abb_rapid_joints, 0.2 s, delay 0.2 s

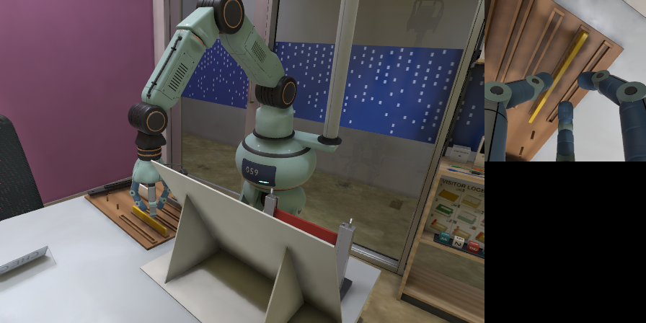R joints 11 42 97 2 35 -2, 498 -98 78, -1 0 -100, 98 -17 -1, 31, tips 0 -24 147, 21 12 147, -20 12 147. Torso joints 282. Base. Camera 994 461 491, -82 -47 -34, -52 85 7
MoveAbsJ [10.5,41.7,96.6,2.0,34.8,-2.0], vmax, fine, tool0;
g_MoveTo 31.4;
Set_thumb [0.0,-23.6,147.1];
Set_index [20.7,11.5,146.9];
Set_middle [-20.3,12.3,146.6];
Set_torso [281.5];
Set_base [0.0,0.0,0.0];

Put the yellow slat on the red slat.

MoveAbsJ [10.6,42.9,96.3,2.1,33.8,-2.2], vmax, fine, tool0;
g_MoveTo 25.7;
Set_thumb [0.0,-19.6,146.1];
Set_index [16.7,9.5,145.9];
Set_middle [-17.3,10.3,145.6];
